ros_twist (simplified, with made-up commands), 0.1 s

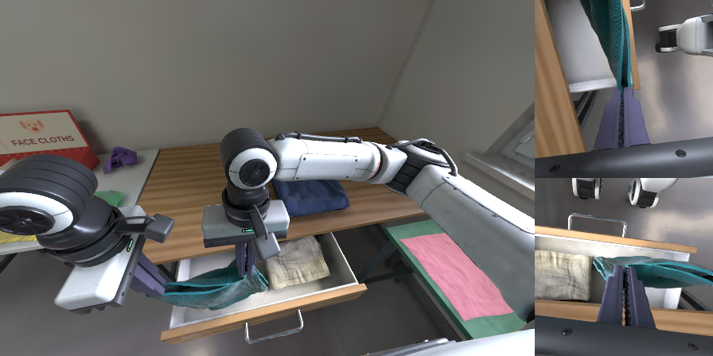R 307 -4 984, -10 10 -99, 2 99 10, 4. L 308 168 983, -1 0 -100, -100 1 1, 3. Base. Head -12 42. Camera 152 -17 1369, 73 -15 -67, -21 -98 0

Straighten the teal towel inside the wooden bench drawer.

right_twist: {linear: {x: 0.000, y: 0.000, z: 0.000}, angular: {x: 0.00, y: 0.00, z: 0.00}}
right_gripper: {position: 0.000}
left_twist: {linear: {x: 0.000, y: 0.000, z: 0.000}, angular: {x: 0.00, y: 0.00, z: 0.00}}
left_gripper: {position: 0.000}
cmd_vel: {linear: {x: 0.000, y: 0.000}, angular: {z: 0.00}}
head: {pan: 0.00, tilt: 0.00}
